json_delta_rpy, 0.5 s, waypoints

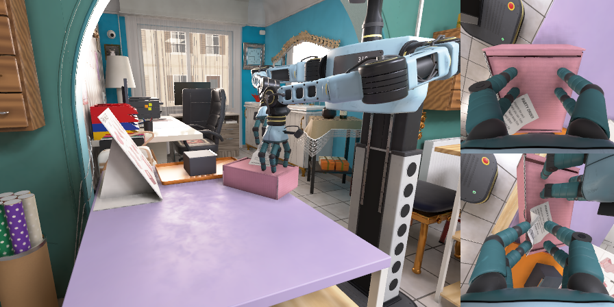R 387 -139 944, 29 34 -90, 80 44 42, 19, tips 18 -18 131, 19 18 131, -19 18 131, -19 -18 131. L 418 -25 889, 0 1 -100, 90 44 1, 60, tips 19 38 131, 19 -38 131, -19 -38 131, -19 38 131. Base. Camera 908 674 1130, -41 -88 -23, -90 43 -1

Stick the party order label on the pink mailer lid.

{"right": {"position": {"x": 15.7, "y": -1.9, "z": 40.0}, "rotation": {"roll": 0.0, "pitch": 0.2, "yaw": -5.2}, "grip": 0.18, "thumb": {"thumb_x": 0.9, "thumb_y": 0.0, "thumb_z": 0.7}, "index": {"index_x": 0.0, "index_y": -0.1, "index_z": 0.1}, "middle": {"middle_x": 0.0, "middle_y": 0.1, "middle_z": 0.0}, "ring": {"ring_x": 0.0, "ring_y": 1.0, "ring_z": 0.0}}, "left": {"position": {"x": 2.7, "y": 1.0, "z": -4.0}, "rotation": {"roll": -0.5, "pitch": -0.1, "yaw": 0.2}, "grip": 0.54, "thumb": {"thumb_x": 0.0, "thumb_y": 0.0, "thumb_z": -1.0}, "index": {"index_x": 0.0, "index_y": -0.4, "index_z": 0.0}, "middle": {"middle_x": 0.0, "middle_y": -0.3, "middle_z": 0.0}, "ring": {"ring_x": 0.0, "ring_y": 0.2, "ring_z": 0.0}}, "base": {"forward": 0.2, "left": 0.0, "turn_left": 0.0}}
